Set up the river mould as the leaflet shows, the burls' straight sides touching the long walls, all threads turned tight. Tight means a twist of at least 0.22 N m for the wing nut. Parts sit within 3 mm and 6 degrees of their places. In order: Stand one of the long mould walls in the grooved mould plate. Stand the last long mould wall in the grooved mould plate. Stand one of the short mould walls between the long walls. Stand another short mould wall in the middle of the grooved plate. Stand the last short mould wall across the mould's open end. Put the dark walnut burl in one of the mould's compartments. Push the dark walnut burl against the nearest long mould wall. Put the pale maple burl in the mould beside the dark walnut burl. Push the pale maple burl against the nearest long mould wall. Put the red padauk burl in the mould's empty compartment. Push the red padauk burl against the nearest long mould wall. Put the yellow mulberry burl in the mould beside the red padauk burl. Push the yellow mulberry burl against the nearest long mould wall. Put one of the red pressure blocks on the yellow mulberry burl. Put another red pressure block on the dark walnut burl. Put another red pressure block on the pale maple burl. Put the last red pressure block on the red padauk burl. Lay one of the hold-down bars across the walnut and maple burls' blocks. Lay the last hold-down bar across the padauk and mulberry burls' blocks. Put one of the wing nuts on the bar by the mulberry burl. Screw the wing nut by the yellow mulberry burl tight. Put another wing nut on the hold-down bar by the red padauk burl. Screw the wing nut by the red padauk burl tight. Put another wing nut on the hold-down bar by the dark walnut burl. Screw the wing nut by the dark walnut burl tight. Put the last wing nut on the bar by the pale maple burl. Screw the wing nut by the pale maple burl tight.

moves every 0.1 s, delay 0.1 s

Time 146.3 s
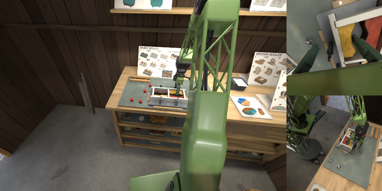C543 R569658440500600499488499401103e559502373

R499487500501501500460
R494473503500503500460
R486462507500507500460
R471464514500516500460
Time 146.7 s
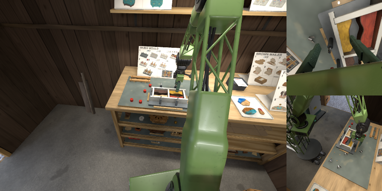C543 R567650441500600500484500401082e558499369

R457475522500524500471
R447488527500529500500
R445497528500531501500
R444503528500531501500
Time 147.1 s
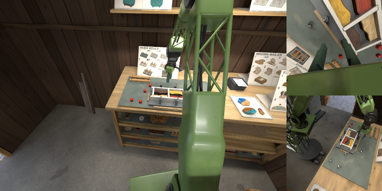C543 R549640450501600500450500414046e547496367

R445509528500531500500
R445520528500531500500
R449530527501529500500
R460537520501522501500
